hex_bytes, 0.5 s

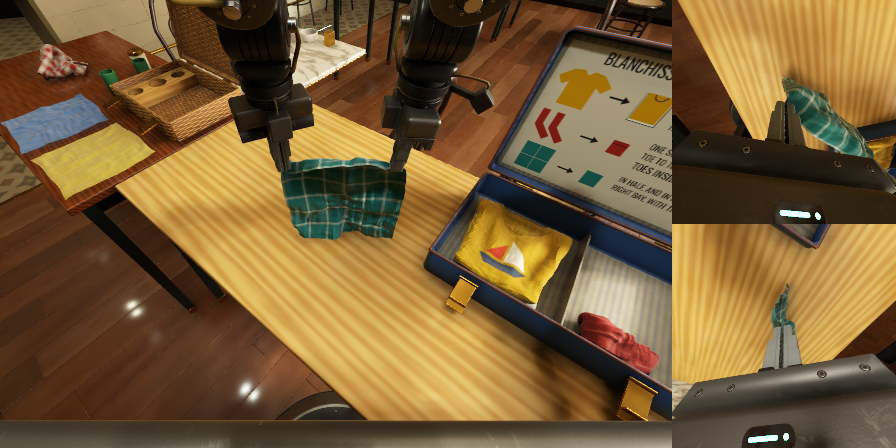R 107 329 391, -7 100 3, 1 3 -100, 2. L -93 329 391, 0 100 3, 92 -1 39, 2. Base. Head 0 52. Camera 556, 0 79 61, 100 0 0

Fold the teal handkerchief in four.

8395D1965853802800FFFA008E695C7DA8677FFF8F800800800800800
